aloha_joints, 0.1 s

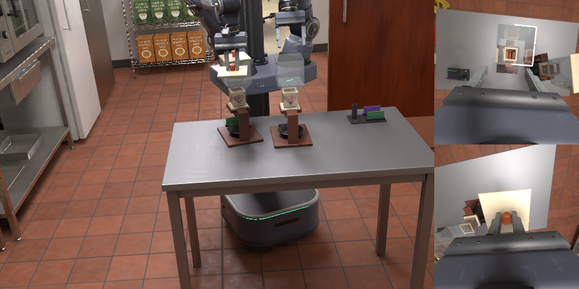R joints 22 34 30 58 -37 93 27, 549 -350 1155, 0 0 -100, -41 -91 0, 23. L joints -76 34 -45 90 1 52 14, 456 -69 1173, 40 -15 -91, -34 -94 0, 83. Torso joints 571. Base. Camera 2163 -929 1701, -86 26 -44, 33 94 -8
[-1.327, 0.600, -0.793, 1.564, 0.026, 0.905, 0.240, 0.75, 0.376, 0.594, 0.531, 1.006, -0.642, 1.628, 0.477, 0.20, 0.571, 0.000, 0.000, 0.000]

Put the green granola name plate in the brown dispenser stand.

[-1.338, 0.520, -0.817, 1.745, -0.015, 0.812, 0.221, 0.75, 0.262, 0.587, 0.535, 0.997, -0.636, 1.683, 0.554, 0.13, 0.571, 0.000, 0.000, 0.000]
